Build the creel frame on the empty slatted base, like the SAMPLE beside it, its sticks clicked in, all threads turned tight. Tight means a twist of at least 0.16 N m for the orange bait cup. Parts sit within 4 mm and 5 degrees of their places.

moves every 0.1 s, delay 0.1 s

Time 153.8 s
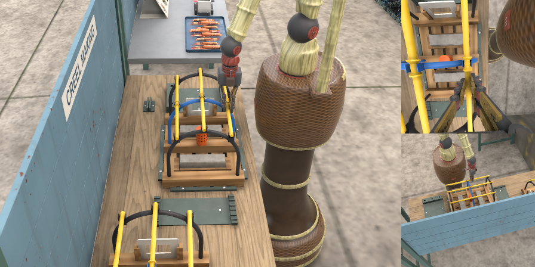C538 R531757634500600501600500504012e576598662

R502507502
R501508502
R501509501
hold
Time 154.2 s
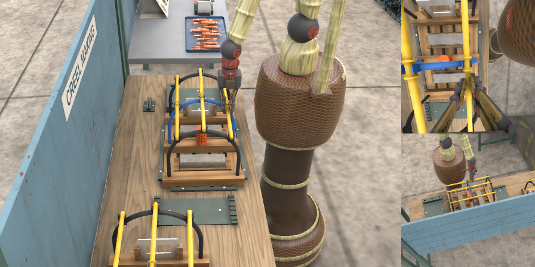C538 R531759634500600501600500504012e574599661

R501510502
hold
hold
R501506502
R501502502
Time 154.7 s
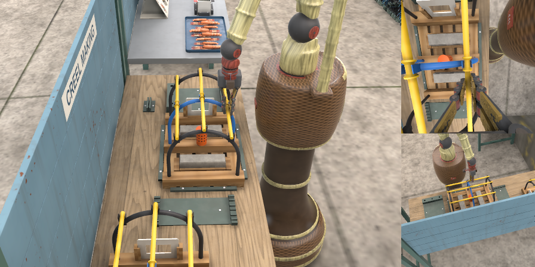C538 R531759634499600501600500504012e574599661

R501498502
R502495502
R502495502
hold
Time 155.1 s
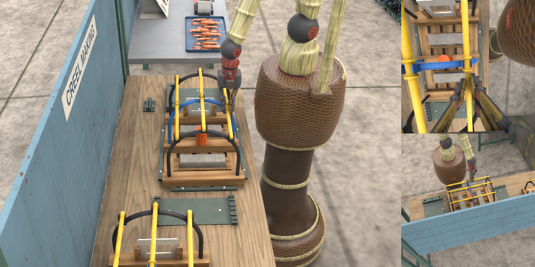C538 R531759634500600501600500504012e575599661

hold
R502497501500500501500
hold
hold
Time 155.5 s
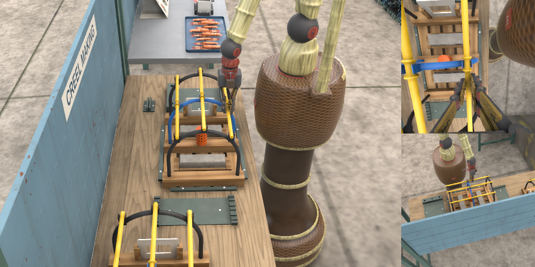C538 R531758634500600500600500504012e575599662

hold
R501499501
R501501501500500500520
hold
hold
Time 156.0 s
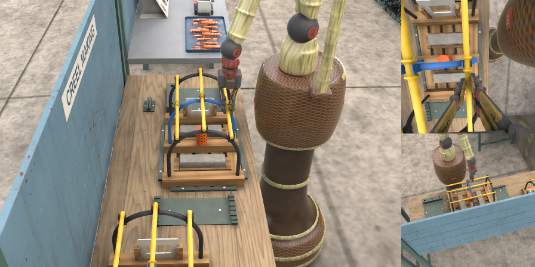C538 R531759634500600500600500504012e575599661

hold
hold
hold
hold
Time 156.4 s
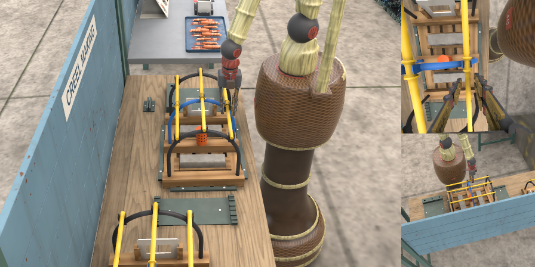C538 R531759634500600500600500504032e575599661

hold
R501490501
R501479501500500501528
R500464501
R501455501
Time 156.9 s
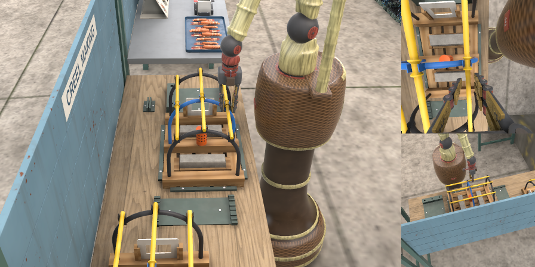C538 R531754634499600500600501504032e577597663

R501449501
R501449501499500499500
R500450500
R500454501
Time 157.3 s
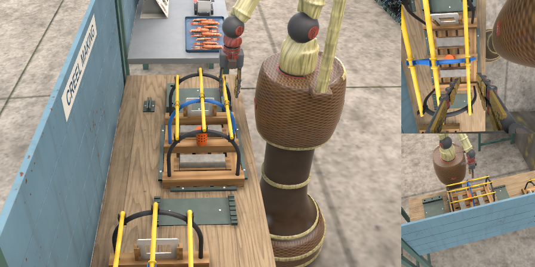C538 R531734634499600499600501504049e591589671

R500463501
R500473501
R501486501
hold
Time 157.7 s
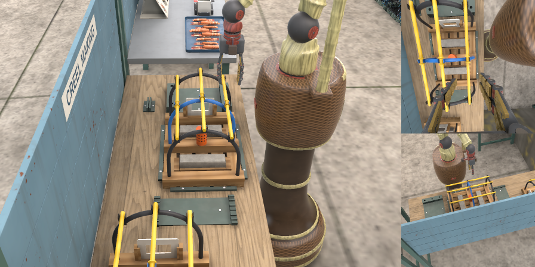C538 R531721634499600499600501504060e599586677

hold
hold
hold
hold
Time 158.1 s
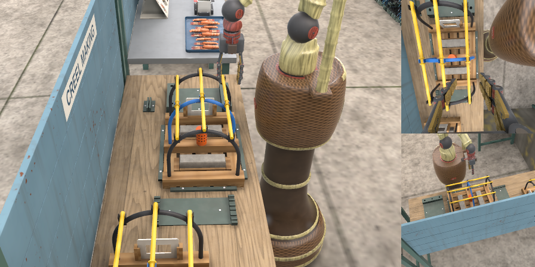C538 R531721634499600500600501504060e600586677

hold
hold
R501498502
hold
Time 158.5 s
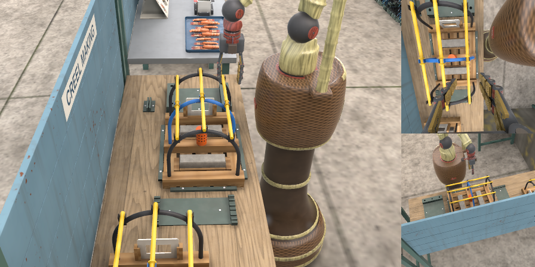C538 R531721634499600500600501504060e600585677

hold
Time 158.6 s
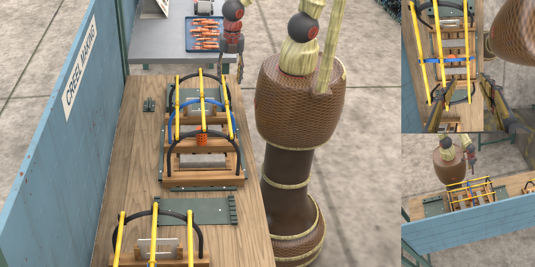C538 R531721634499600500600501504060e600585677

hold
hold
hold
hold
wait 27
done
